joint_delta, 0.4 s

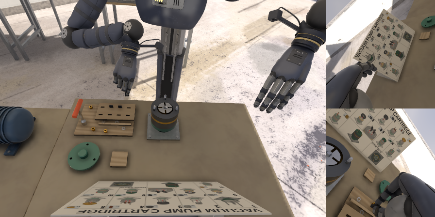R joints 33 31 -69 135 1 -101 56, 395 -79 1008, 12 -15 -98, 97 23 9, 0, tips 15 38 125, 16 54 126, 7 44 68, -10 41 61, -21 41 54. L joints 63 98 -64 125 90 -50 4, 421 370 1151, 1 0 -100, -91 42 0, 96, tips 15 26 114, 21 -121 115, 4 -121 116, -12 -122 112, -28 -117 93. Torso joints 837. Base. Camera 864 145 1490, -65 -11 -75, -23 97 6

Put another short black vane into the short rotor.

R551304464391464406505500t501505499i501494498m500500500r500500500l500500500 L500500500500500501500500t500501500i500500500m500500500r500500500l500499499 B500500500
